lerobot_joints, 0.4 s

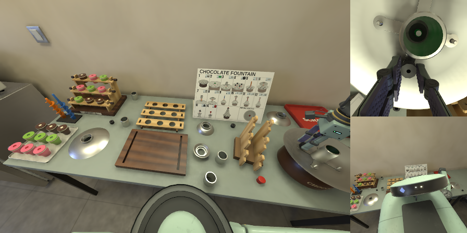R joints 94 101 -84 74 -81 99 -79, 563 -502 127, 0 0 -100, -87 50 0, 23. Torso joints 619. Base. Camera 236 10 550, 70 9 -71, 12 -99 0
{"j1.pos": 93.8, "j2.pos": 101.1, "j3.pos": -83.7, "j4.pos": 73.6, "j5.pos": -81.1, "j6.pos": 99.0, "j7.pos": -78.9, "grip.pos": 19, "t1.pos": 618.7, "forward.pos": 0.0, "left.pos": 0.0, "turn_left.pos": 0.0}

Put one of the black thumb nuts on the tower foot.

{"j1.pos": 93.8, "j2.pos": 102.4, "j3.pos": -85.3, "j4.pos": 73.7, "j5.pos": -79.4, "j6.pos": 97.8, "j7.pos": -40.8, "grip.pos": 32, "t1.pos": 618.6, "forward.pos": 0.0, "left.pos": -0.2, "turn_left.pos": 0.0}
